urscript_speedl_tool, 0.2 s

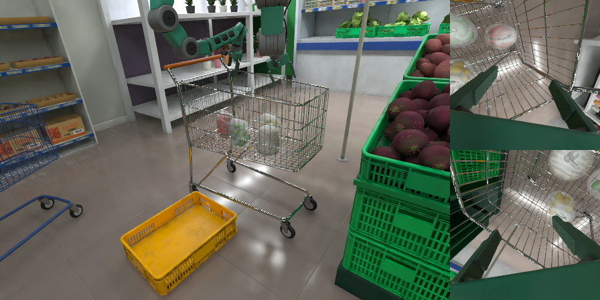R 311 301 1419, 36 92 13, -93 36 7, 104. L 29 260 1665, -21 90 39, -28 -44 85, 104. Base. Camera 1220, -3 45 89, 100 7 0

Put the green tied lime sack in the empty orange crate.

speedl(in_tool([-0.021, 0.021, 0.056, 0.36, -0.27, -0.56]), a=5) # right
rq_move(0) # right
speedl(in_tool([-0.047, -0.015, 0.034, -0.52, -0.06, 0.53]), a=5) # left
rq_move(0) # left
set_base([0.000, 0.000, 0.00])
